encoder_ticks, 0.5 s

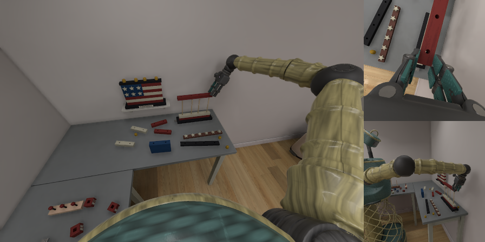R joints 112 51 57 73 -47 -73 -78, 872 -407 251, 1 43 -90, 100 -2 0, 30. Torso joints 673. Base. Head -12 44. Camera 131 -17 726, 71 -15 -69, -20 -98 0
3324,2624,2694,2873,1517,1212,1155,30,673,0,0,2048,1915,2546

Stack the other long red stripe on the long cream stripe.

3313,2629,2692,2869,1520,1221,1139,0,673,0,0,2048,1916,2546
